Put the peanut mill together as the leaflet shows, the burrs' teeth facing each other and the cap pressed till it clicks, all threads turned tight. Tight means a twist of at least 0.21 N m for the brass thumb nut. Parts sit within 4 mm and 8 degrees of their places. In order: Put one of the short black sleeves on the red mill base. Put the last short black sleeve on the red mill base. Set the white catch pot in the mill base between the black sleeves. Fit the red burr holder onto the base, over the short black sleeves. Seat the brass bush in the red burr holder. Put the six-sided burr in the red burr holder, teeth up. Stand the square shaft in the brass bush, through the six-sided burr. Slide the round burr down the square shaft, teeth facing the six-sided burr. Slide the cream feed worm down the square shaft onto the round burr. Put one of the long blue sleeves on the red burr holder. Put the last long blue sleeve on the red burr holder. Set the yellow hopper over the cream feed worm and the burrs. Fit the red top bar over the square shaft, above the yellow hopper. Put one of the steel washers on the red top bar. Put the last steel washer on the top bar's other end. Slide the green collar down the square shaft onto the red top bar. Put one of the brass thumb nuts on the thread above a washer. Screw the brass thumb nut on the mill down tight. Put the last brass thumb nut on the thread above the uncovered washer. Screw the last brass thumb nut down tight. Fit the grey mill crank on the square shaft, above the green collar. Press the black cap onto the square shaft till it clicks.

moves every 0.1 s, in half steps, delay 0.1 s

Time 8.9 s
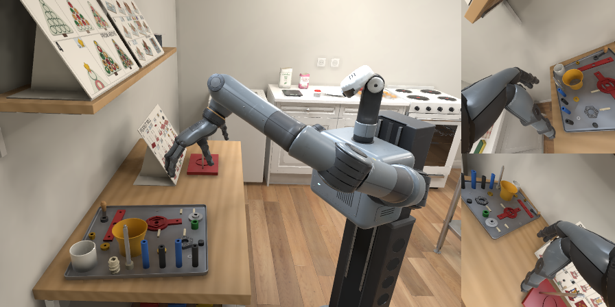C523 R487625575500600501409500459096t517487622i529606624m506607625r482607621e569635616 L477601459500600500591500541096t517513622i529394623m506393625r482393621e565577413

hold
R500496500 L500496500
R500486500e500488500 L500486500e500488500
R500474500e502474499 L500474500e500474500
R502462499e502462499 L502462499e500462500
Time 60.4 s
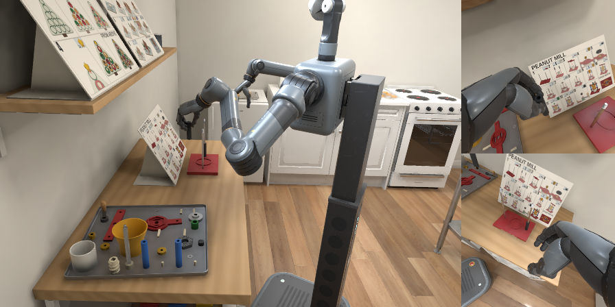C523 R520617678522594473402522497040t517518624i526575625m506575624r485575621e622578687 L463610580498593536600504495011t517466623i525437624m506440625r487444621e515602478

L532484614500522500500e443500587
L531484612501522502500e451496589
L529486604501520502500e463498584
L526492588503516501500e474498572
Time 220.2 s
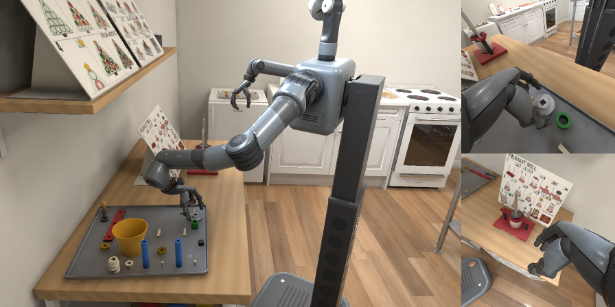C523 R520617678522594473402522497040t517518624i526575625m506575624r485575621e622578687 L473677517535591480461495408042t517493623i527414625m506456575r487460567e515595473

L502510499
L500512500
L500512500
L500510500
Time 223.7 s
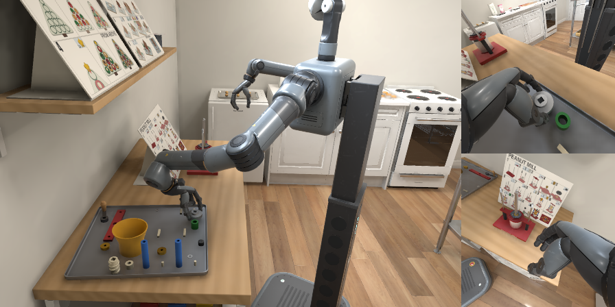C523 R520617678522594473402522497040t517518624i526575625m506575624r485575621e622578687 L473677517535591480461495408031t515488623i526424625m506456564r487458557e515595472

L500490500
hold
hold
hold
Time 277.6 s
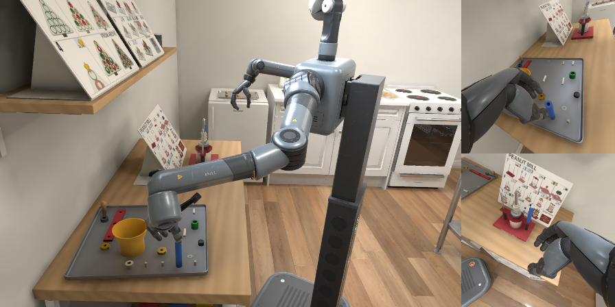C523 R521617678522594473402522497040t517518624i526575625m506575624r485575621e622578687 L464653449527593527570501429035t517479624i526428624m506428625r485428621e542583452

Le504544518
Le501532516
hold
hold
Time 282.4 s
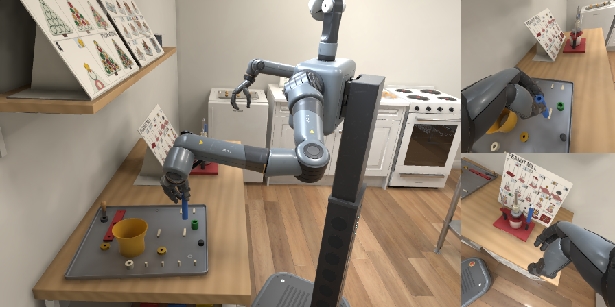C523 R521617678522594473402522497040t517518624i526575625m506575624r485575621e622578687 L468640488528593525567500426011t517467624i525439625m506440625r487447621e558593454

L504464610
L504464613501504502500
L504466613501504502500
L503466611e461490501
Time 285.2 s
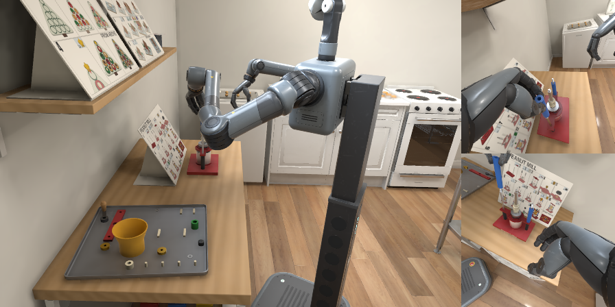C523 R521617678522594473402522497040t517518624i526575625m506575624r485575621e622578687 L473606616531593521556500417011t517467624i525438625m506440624r487447621e494592502

L501506497
L499506498
L500508500
L500508500
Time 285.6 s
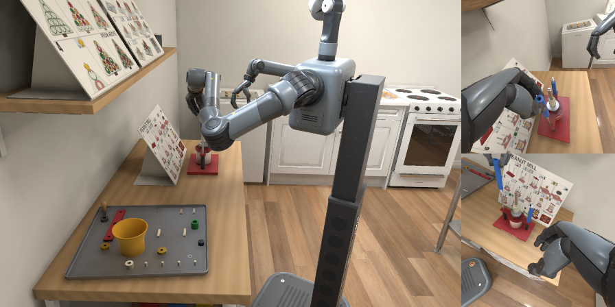C523 R521617678522594473402522497040t517518624i526575625m506575624r485575621e622578687 L473607615531593521556500417011t517467624i525439625m506440624r487447621e494592502

hold
hold
hold
L500516500t504483494i499513496
L500536500
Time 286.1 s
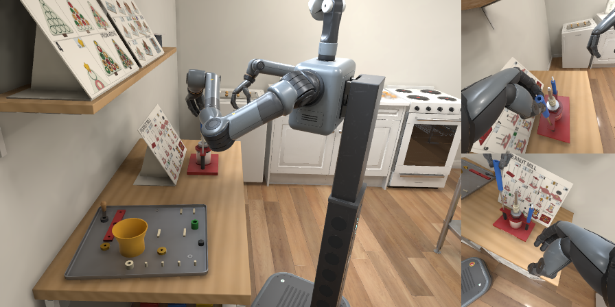C523 R521617678522594473402522497040t517518624i526575625m506575624r485575621e622578687 L473608615531593521556500417011t517467624i525438625m506440624r487447621e495593502

L502554499
L502568499500498500500
L502576499
L499574498
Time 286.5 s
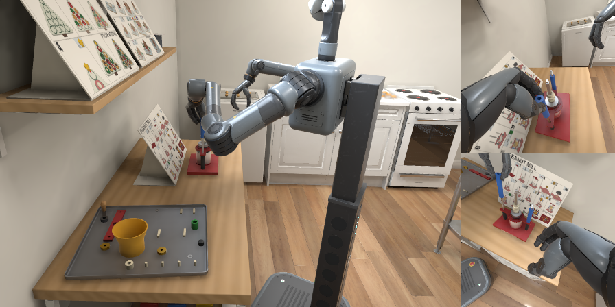C523 R521617678522594473402522497040t517518624i526575625m506575624r485575621e622578687 L473621615531593521556500417011t518467624i525438626m506440624r487447621e499598500

L499566498
L502556499
L502540499
L500524500
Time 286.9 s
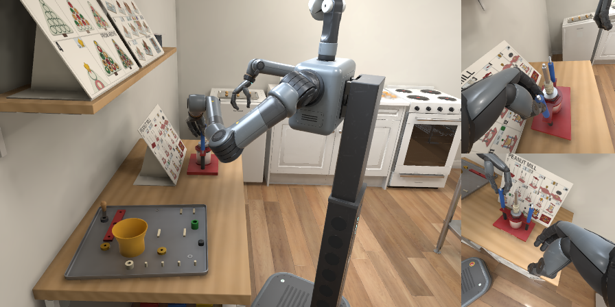C523 R521617678522594473402522497040t517518624i526575625m506575624r485575621e622578687 L473634615531593521556500417011t518467624i525438626m506441624r487447621e501602500

L500510500
hold
hold
hold
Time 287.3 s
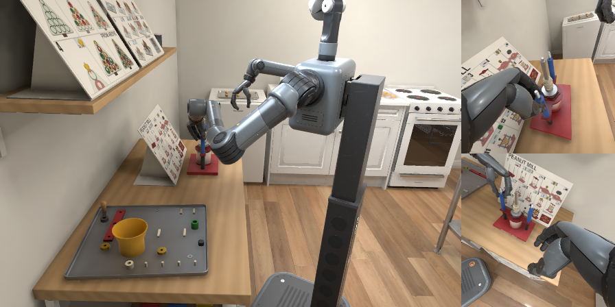C523 R521617678522594473402522497040t517518624i526575625m506575624r485575621e622578687 L473637615531593521556500417011t518467624i525438626m506441624r487447621e502603500

Lt502487496i499510497m500502499
Lt501496499i500503499m500501500
Lt500501500i500499500m500499500r500499500
Lt500501500i500499500m500499500r500498500
Lt500502500i500498500m500498500r500497500
Lt500502500i500498500m500497500r500497500
Lt500505500i501494500m500494500r499493500
Lt500510500i501491499m500489500r499484500
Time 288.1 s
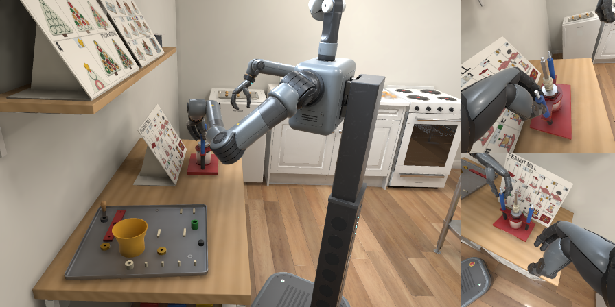C523 R521617678522594473402522497040t517518624i526575625m506575624r485575621e622578687 L473637615531593521556500417017t517470624i525435626m506438624r487443621e502603500

Lt500508500i501493499m500491500
hold
Li500499500
hold
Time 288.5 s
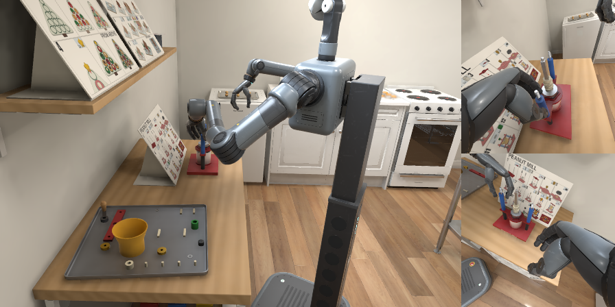C523 R521617678522594473402522497040t517518624i526575625m506575624r485575621e622578687 L473637615531593521556500417034t517478624i526427625m506428624r485428621e502603500

L500498500
L500488500
L500474500
L502452499
L502436499
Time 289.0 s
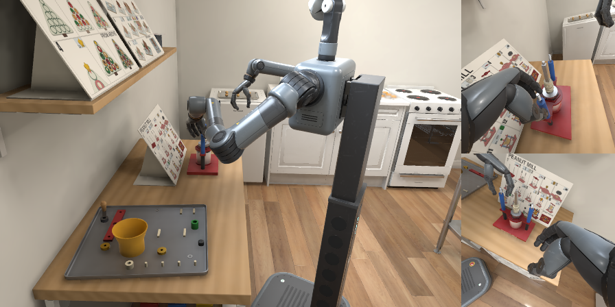C523 R520617678522594473402522497040t517518624i526575625m506575624r485575621e622578687 L473633615531593521556500417034t517479624i526427625m506428624r485428621e501602500

L500438500
L501452502
L500474500
L500492500
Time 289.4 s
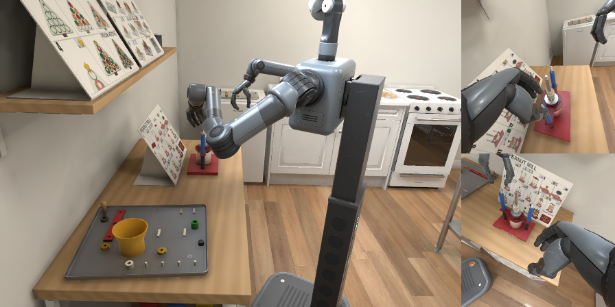C523 R521617678522594473402522497040t517518624i526575625m506575624r485575621e622578687 L473621615530593521556500417034t517479624i526427625m506428624r485428621e498598500

hold
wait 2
Lt500504500i500495501m500498500r500501499
Lt499514501i501484502m500489502r501512493
Lt500526500i502477501m500477502r502526477
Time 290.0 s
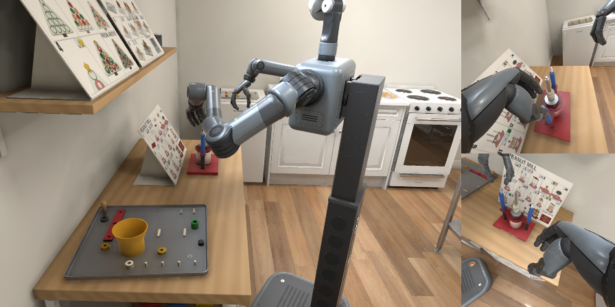C523 R521617678522594473402522497040t517518624i526575625m506575624r485575621e622578687 L473621615531593521556500417035t517479624i526427625m506428624r485428621e498598500

Lt500528498i503472497m500470500r502530458
Lt500522497m500475498r501519455
Lm500486498r500507472
Lr500501489
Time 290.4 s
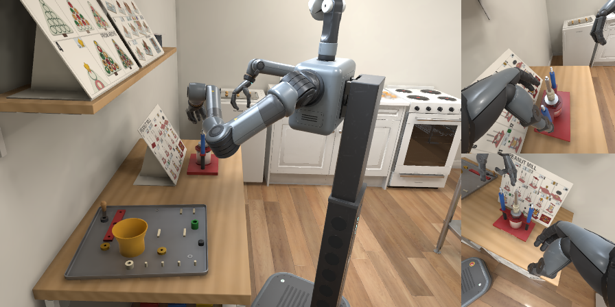C523 R521617678522594473402522497040t517518624i526575625m506575624r485575621e622578687 L473621615531593521556500417093t517508623i529397624m506398626r487460581e498598500

Lr500500495
L500500496t500498501i499507502m500503500
L494504475499500503500t500492502i499513502m500508500
L488510451501498506500t500489502i498516501m500512500
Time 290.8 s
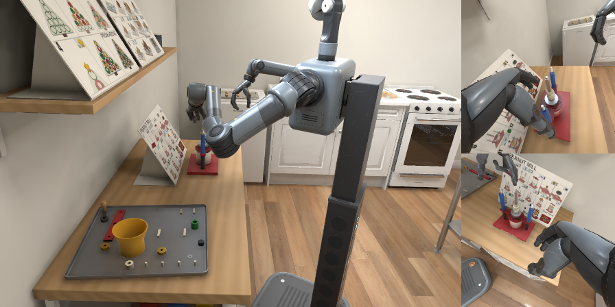C523 R521617678522594473402522497040t517518624i526575625m506575624r485575621e622578687 L473621615531593521556500417096t516513622i529395624m506394625r487460568e498598500

L483516419502498508500t500490501i499511500m500512500
L478520396504498510500t500488500i499510499m500512500
L476522388503496512500t500490500i499511500m500512500
L476522388503496512500t500490500i499512500m500512500
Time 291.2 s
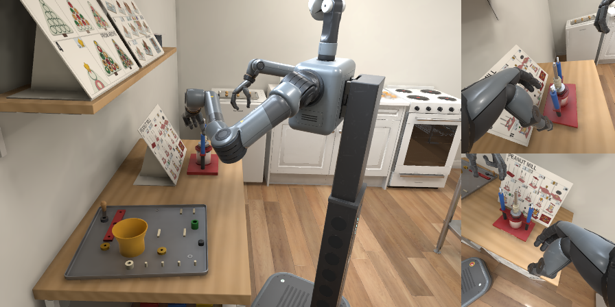C523 R520617678522594473402522497040t517518624i526575625m506575624r485575621e622578687 L468625596523594524558506419069t517498624i527414625m506410625r487460567e508595480

L474522389503496512500t500489500i499512500m500512500
L475522391503498512500t500490500i499512500m500512500
L477524390503498512500t500490500i500505500m500512500
L475524391503496512500t500491500i500505500m500505500
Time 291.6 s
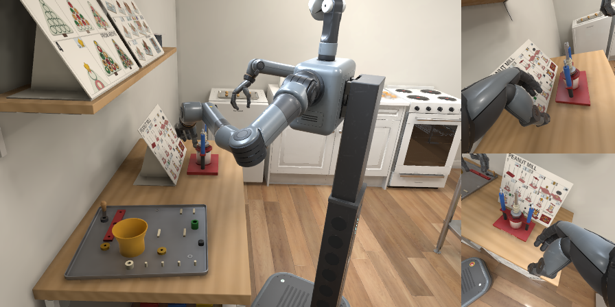C523 R520617678522594473402522497040t517518624i526575625m506575624r485575621e622578687 L463629574514595527559513420046t517487624i526427625m506423625r487460567e518588466

L474524389502496511500t500490500m500505500
L476522388502496511500t500498499i500504499m500502499
L475522391503496512500t500499500i500501500m500503500
L474524389503496512500t500499500m500501500
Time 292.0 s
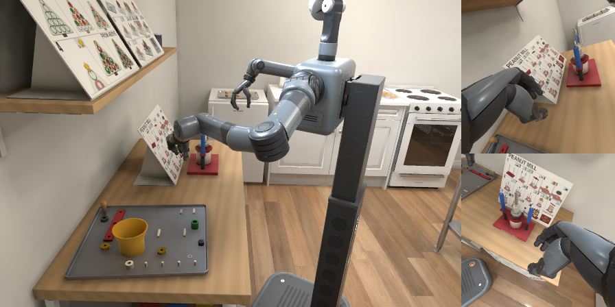C523 R521617678522594473402522497040t517518624i526575625m506575624r485575621e622578687 L457634549504595530560521423029t517477624i525432625m506430625r487460567e531579455

L474524389502496511500t501492499i500502500m500503500r500500499
L473524387502498511500t500498500i500500501m500501500r500499500
L474524389503498512500t500499500i500499500
L476524388503496512500i500499500m500499500
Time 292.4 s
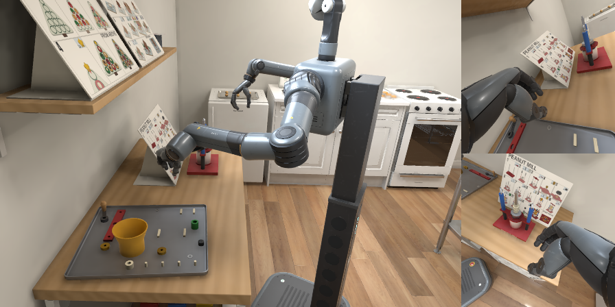C523 R521617678522594473402522497040t517518624i526575625m506575624r485575621e622578687 L451639525495595532560529425024t517473623i525433625m506433624r487460566e543583452

L476524388502496511500
L474522389503496512500r500501500e511534514
L474522389503498512500e499530514
L474524389503498512500e489528516
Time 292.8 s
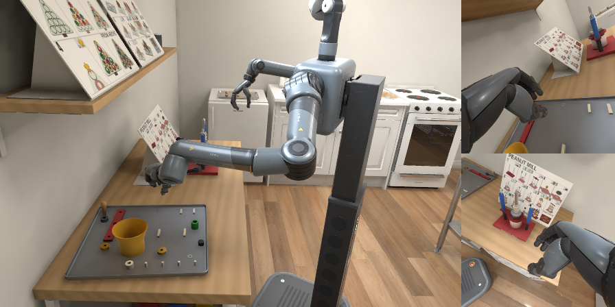C523 R521617678522594473402522497040t517518624i526575625m506575624r485575621e622578687 L444645497483592535558538428026t517475624i525432625m506432624r487460567e550594455

L474524389503496512500
L475522391502496511500
L478522399502496511500
L478520410504496510500
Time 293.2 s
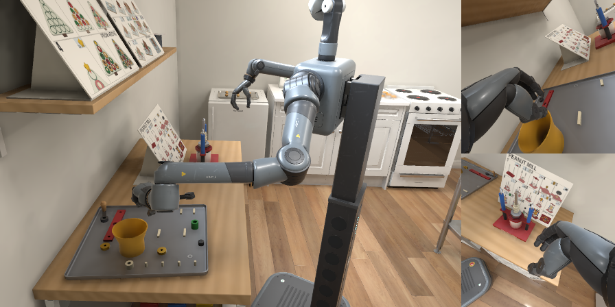C523 R521617678522594473402522497040t517518624i526575625m506575624r485575621e622578687 L439649476475590537556544430026t517475624i525432625m506432624r487460567e545598458

L486524438501496506500
L492524465
L497516483
hold
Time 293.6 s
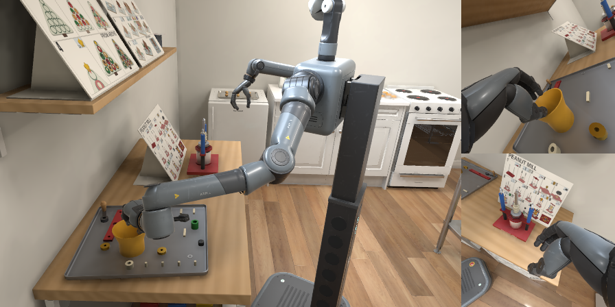C523 R520617678522594473402522497040t517518624i526575625m506575624r485575621e622578687 L435654462470587538555549433026t517475624i525432625m506432624r487460567e536599462

hold
hold
L502510499
L503520501
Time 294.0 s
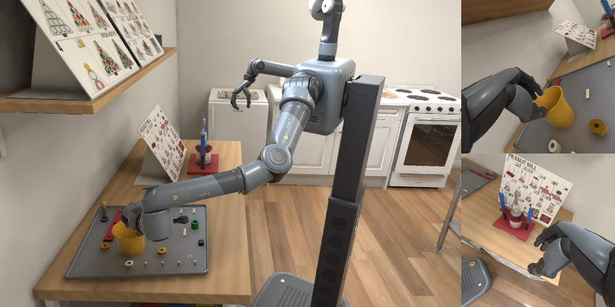C523 R521617678522594473402522497040t517518624i526575625m506575624r485575621e622578687 L435655461470588538556548432026t517475624i525432625m506432624r487460567e535599463

L501528502501500502500
L500530500
L502528499
L500524500
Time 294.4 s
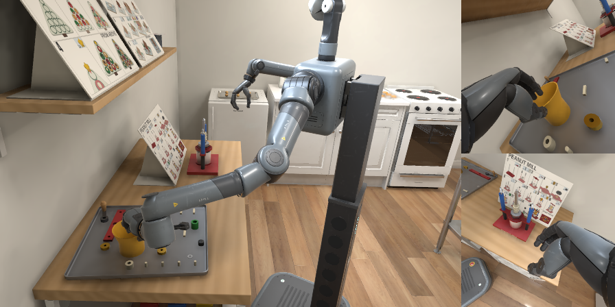C523 R521617678522594473402522497040t517518624i526575625m506575624r485575621e622578687 L435660461469587538555549433026t517475624i525432625m506432624r487460567e532601465

L500520500
L500512500
L502506499
L500502500
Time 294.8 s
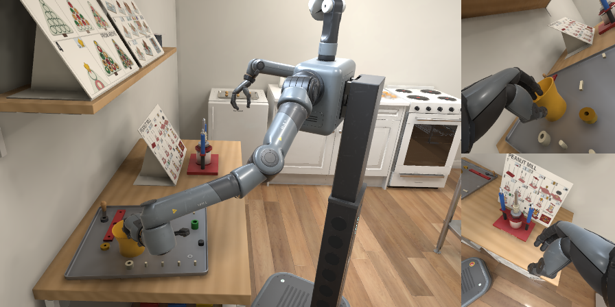C523 R520617678522594473402522497040t517518624i526575625m506575624r485575621e622578687 L435665461469587538555549433026t517475624i525432625m506432624r487460567e529601467

hold
hold
Lt500497500i500503500m500503500
Lt500495500i500505500m500505500
Lt500495500
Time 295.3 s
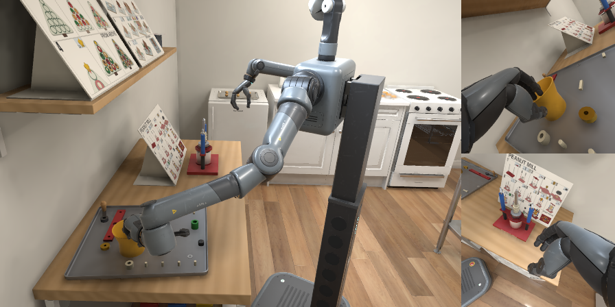C523 R521617678522594473402522497040t517518624i526575625m506575624r485575621e622578687 L435665461469587538555549433024t517474624i525433625m506433624r487460567e529601467

Lt500495500i500505500m500505500
Lt500495500i500505500m500505500
Li500505500m500505500
Lt500495500i499506500m500505500
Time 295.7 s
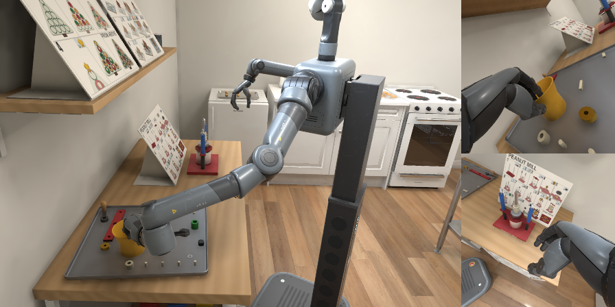C523 R521617678522594473402522497040t517518624i526575625m506575624r485575621e622578687 L435665461469587538555549433010t517467624i525440625m506440625r487460567e529601467

Lt500495500i499506500m500505500
Lt500495500i499506500m500505500
Lt500495500i500505500m500505500
Lt500499500i500502500m500501500
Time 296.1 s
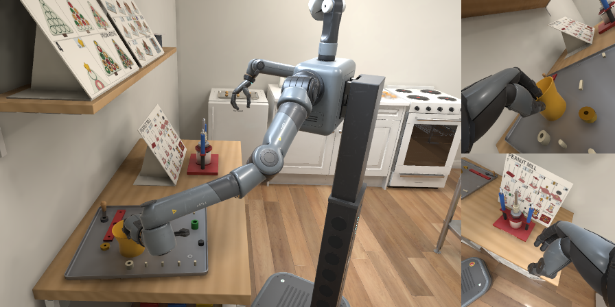C523 R521617678522594473402522497040t517518624i526575625m506575624r485575621e622578687 L435665461469587538555549433001t517463624i524445625m506445625r487460567e529601467

L502494499t501488495i499507497m500505497r500500498
L500486500t503476489i499513494m500510494r500500497
L500472500t504468484i499516492m500514492e517490485
L500464500t504470485r500500497e521488480
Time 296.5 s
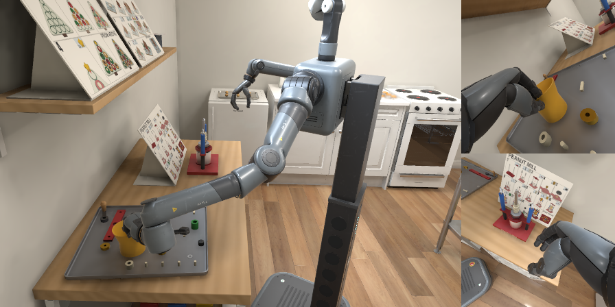C523 R520617678522594473402522497040t517518624i526575625m506575624r485575621e622578687 L435663461469587538555549433000t517461623i524447625m506446624r487460565e530601466

L500464500i499517492m500514492r500500497
L501468502t505471486r500500497
L500480500r500500497
L500494500
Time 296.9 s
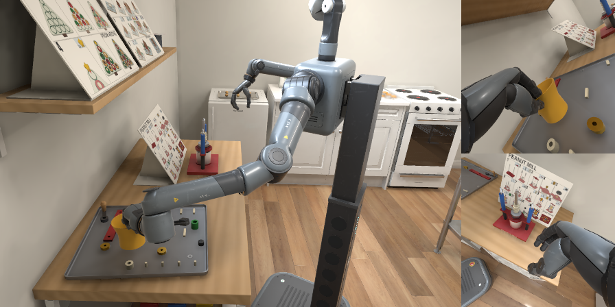C523 R521617678522594473402522497040t517518624i526575625m506575624r485575621e622578687 L435656461469587538555549432000t516460623i524447625m506446624r487460561e535599463

Lr500500497
hold
L501496502
L504486510502502499500r500499499
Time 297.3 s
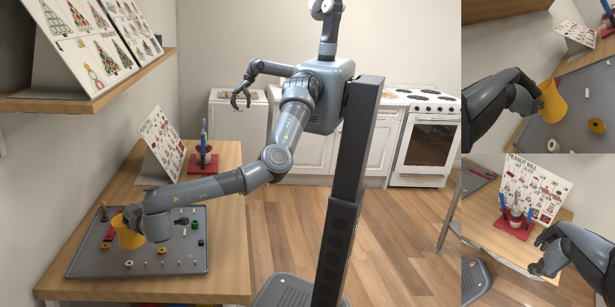C523 R520617678522594473402522497040t517518624i526575625m506575624r485575621e622578687 L435656461469587538555549433000t516460623i524447625m506446624r487460558e535599462

L506474522502504499500
L510468550501510502500
L515466578501516502500r500499499
L518466590503518501500e527498490
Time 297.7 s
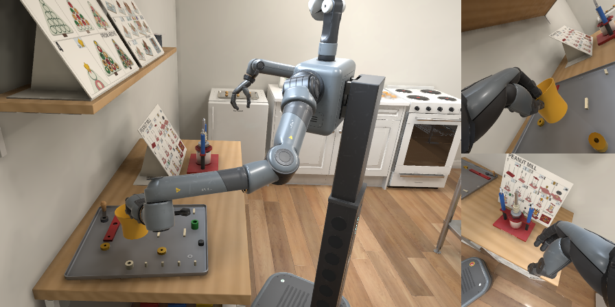C523 R520617678522594473402522497040t517518624i526575625m506575624r485575621e622578687 L437650469471587540551549430000t516460623i524447625m506446624r487459557e539599461

L518466590503520501500
L517466588503520501500r500499499
L517468588503518501500
L518466590504518500500e504494495
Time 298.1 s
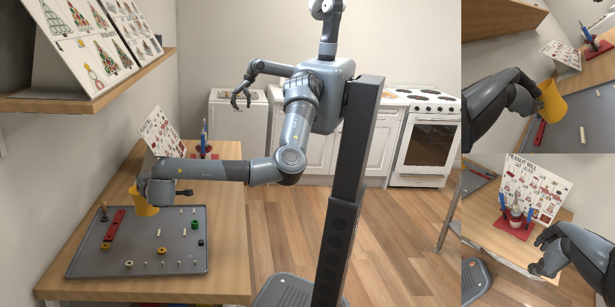C523 R521617678522594473402522497040t517518624i526575625m506575624r485575621e622578687 L441643489477586545541550424000t516460623i524447625m506446624r487458556e544599459

L517466588504518500500
L517466588503518501500
L517466588503518501500
L518466590503520501500
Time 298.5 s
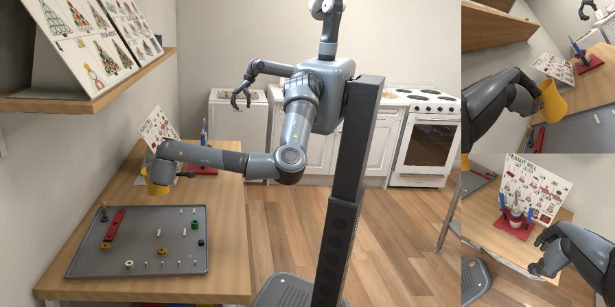C523 R521617678522594473402522497040t517518624i526575625m506575624r485575621e622578687 L445635509483586549530552420000t516460623i524447625m506446624r486458556e544598459

L517466588503520501500e478494502
L517466588503518501500e475490501
L517464588503518501500
L518466590503518501500
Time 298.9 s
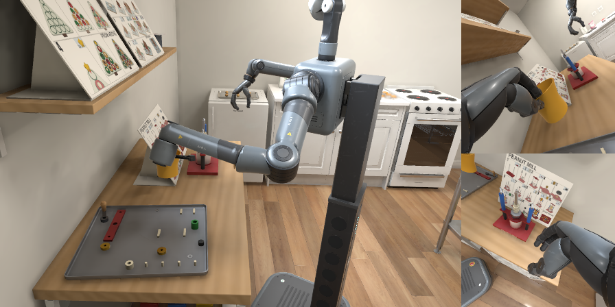C523 R520617678522594473402522497040t517518624i526575625m506575624r485575621e622578687 L449628529491585552518553417000t516460623i524447625m506446624r486458556e540597459

L517466588503518501500
L517466588503518501500
L517466588503518501500e457494517
L517466588503518501500
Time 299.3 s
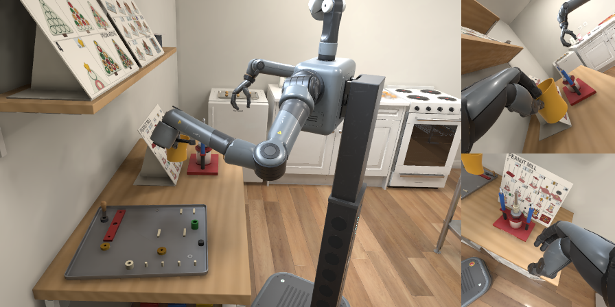C523 R521617678522594473402522497040t517518624i526575625m506575624r485575621e622578687 L453620549498584554506554416000t516460623i524447625m506446624r486458556e532597462

L517466588503518501500
L518466590503518501500
L518464590503518501500
L517466588503516501500
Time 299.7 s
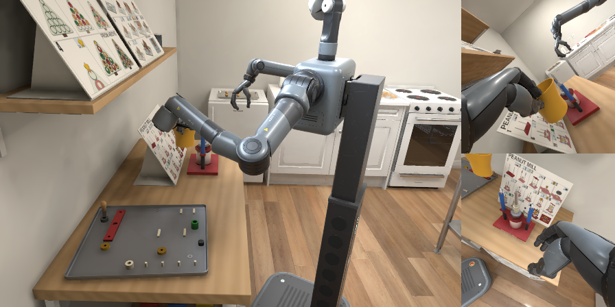C523 R521617678522594473402522497040t517518624i526575625m506575624r485575621e622578687 L457613569506583555494555417000t516460623i524447625m506446624r486458556e521596469

L516466587503516501500
L517466588503518501500t506472487e445496552
L517466588504518500500
L515466589504516500500
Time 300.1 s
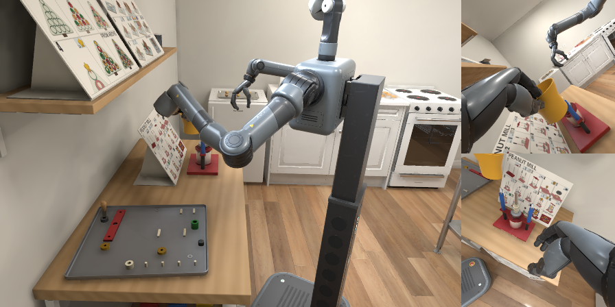C523 R521617678522594473402522497040t517518624i526575625m506575624r485575621e622578687 L461606589513583555482556419000t517460623i524447625m506446624r486458556e509596480

L516464591503518501500
L517466588503518501500
L517474588503516501500
L516500584503516501500
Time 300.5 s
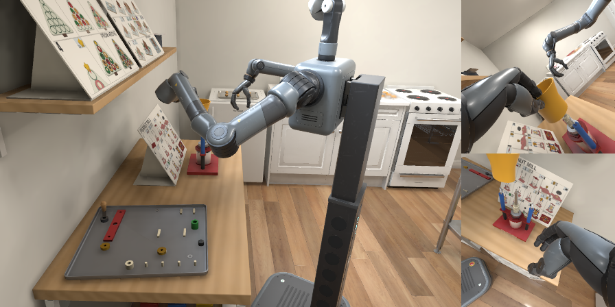C523 R520617678522594473402522497040t517518624i526575625m506575624r485575621e622578687 L465598609521582554471558423000t517460623i524447625m506446624r486458556e498596496

L515532573503514501500
L509564546503508501500e500516542
L503586517
L501596502
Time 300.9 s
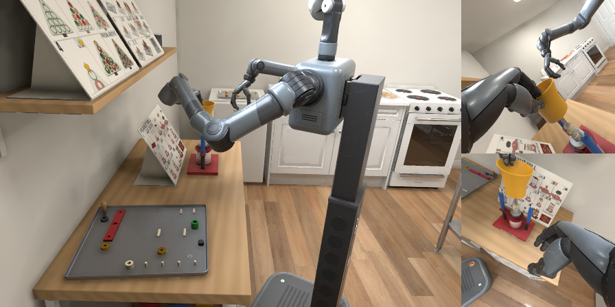C523 R521617679522594473402522497040t517518624i526575625m506575624r485575621e623578687 L468608623525581553464558427000t517460623i524447625m506446624r486458556e495597510

L501596497500500500500
L499588498
L500578500
L501556502
